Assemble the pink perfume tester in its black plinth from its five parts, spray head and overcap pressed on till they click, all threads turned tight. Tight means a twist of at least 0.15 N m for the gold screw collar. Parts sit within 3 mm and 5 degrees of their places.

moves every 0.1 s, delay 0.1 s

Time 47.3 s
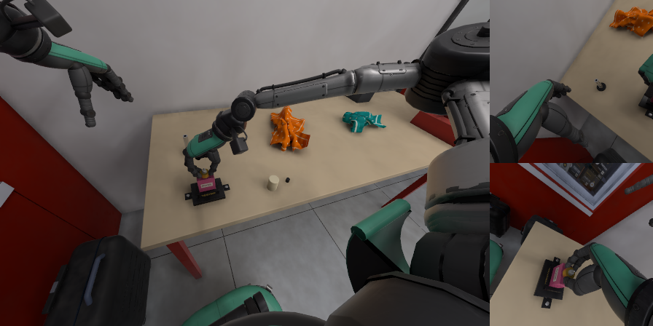C546 R477588327500600501400500498016t515532624i524562625m505564625r490542556l478542551e579512316 L425549338500600500484500401096t515512623i521394624m504394625r487393622l472396602e389529241

R500500500500536500500e503511502
R500500500500540500500e500520506
R500500501500544500500
R499500501501549500500
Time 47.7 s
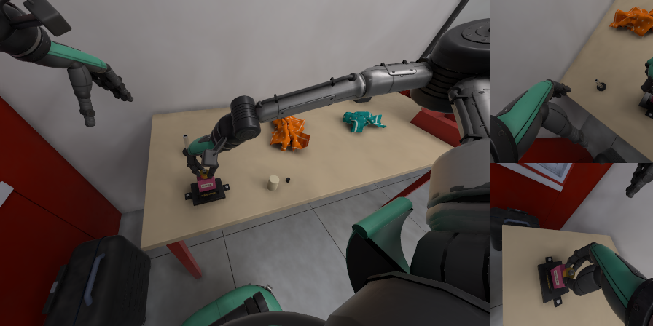C546 R477587326500600501411500545016t515532624i524562625m505564625r490542556l478542551e580513316 L425548338499600500484500401096t515512623i521394624m504394625r487393622l472396602e389528241

R499499502501551500500
R499500500501545500500
R500500501500536499500
R500500501500529499500
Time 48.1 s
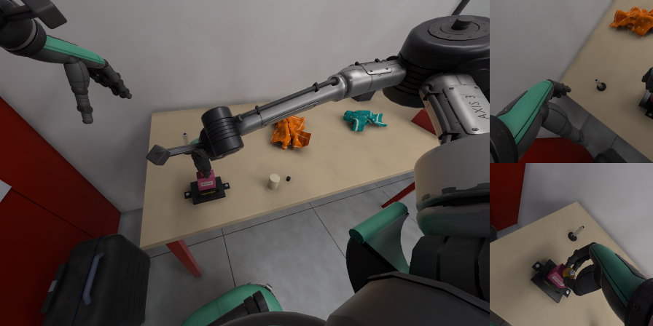C546 R477586326499600501451499587016t515532624i525562625m505564625r490542556l478542551e568513319 L425547338499600500484500401096t515512623i521394624m504394625r487393622l472396602e389528241

R500500500500525499500
R500500500500522499500t501522492i497487496m501487495r500501499l500500499
R499500500500520499500t501521493i497488496m501488495
R499500500500520500500e479499501
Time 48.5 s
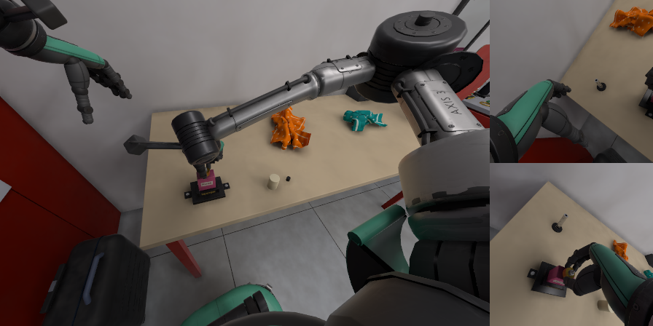C546 R477586326500600501492499600016t515532624i524562625m505564625r490542556l478542551e558513321 L425547338499600500484500401096t515512623i521394624m504394625r487393622l472396602e389528241

R500500500500520500500t503522492e478493499
R500500500500519500500t504525491
R500501500500518499500
R500500501500517499500
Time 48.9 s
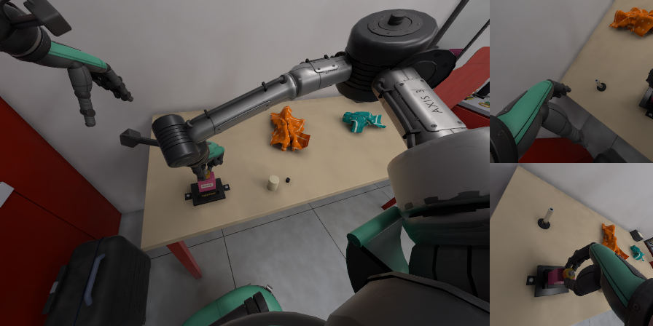C546 R476588326499600500519500598017t513531624i524561625m506564625r490543555l478542550e550513322 L425549338499600500484500401096t515512623i521394624m504394625r487393622l472396602e389529241

R500500501500515500500t506526490i498488495m500486494
R500500501501513500500t507529488i498487495m499484493
R500500500501510500500t509532486i497486494m499483492
R500500500500506500500
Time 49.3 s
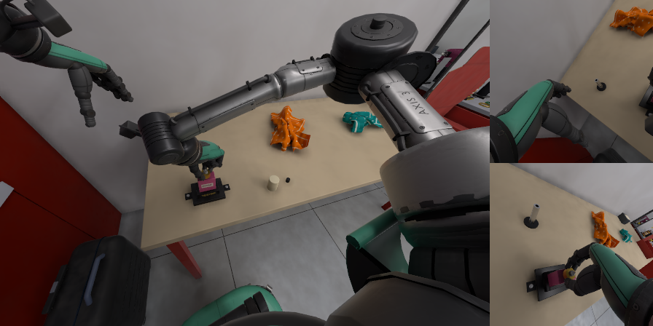C546 R476588327500600501539500592017t511531624i524560625m507564625r490543555l478542550e545514322 L425549338500600500484500401096t515512623i521394624m504394625r487393622l472396602e389529241

Rt506528489i498490496m499484493
Rt505529488i498489496m499482492
Rt505531487i498488496
Rt504530488i498489496
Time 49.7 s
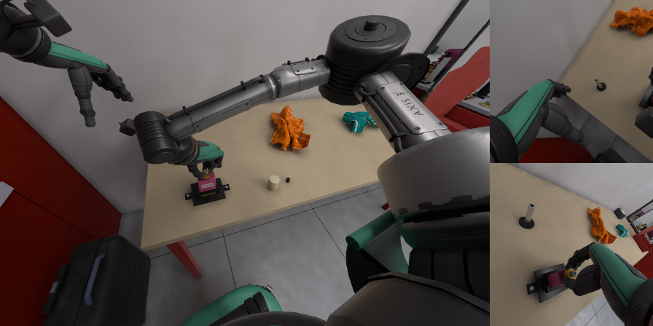C546 R476588327500600500544500590015t515532624i523559624m506565625r490543555l478542550e543515322 L425548338500600500484500401096t515512623i521394624m504394625r487393622l472396602e389529241

Rt502515496i499495498m500491497
Rt500499500i500500499m499500500
Ri500501500m500501500
Rt500499500i500502500m500502500
R500499500t500499500i500502500m500502500
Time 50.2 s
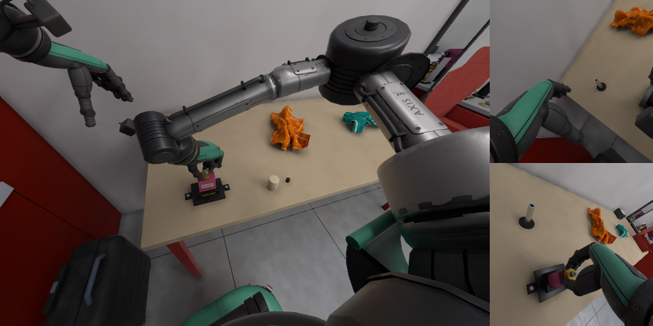C546 R476588327500600500544500590019t514529624i523561624m506566626r490543555l478542550e544515322 L425549338500600500484500401096t515512623i521394624m504394625r487393622l472396602e389529241

Rt500498500i500503500m500503500
Rt501490500i500511501m500508500r500499502l500500503
Rt501491500i501511501m500506500r500498506l500499503
Rt500494500i501507501m500503500r500499504l501498506
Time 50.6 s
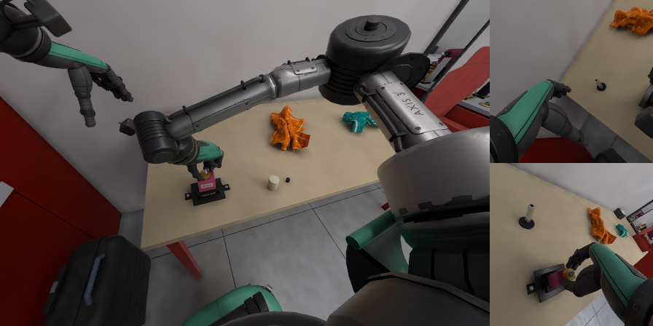C546 R476588327500600500544500590027t515526625i523566625m506570626r490543556l478542551e543515322 L425548338500600500484500401096t515512623i521394624m504394625r487393622l472396602e389529241

Rt500499500r500499506l500499503
Rr500499505l501498503
Rr500499505l501499503
Rr500500502l501499503
